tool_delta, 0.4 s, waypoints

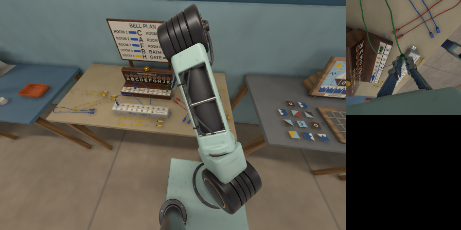R 11 510 553, -25 95 -17, 55 0 -83, 13. Base. Camera 687, 0 84 55, 100 0 0

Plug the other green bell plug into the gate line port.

R461504510494542455487 B500500500
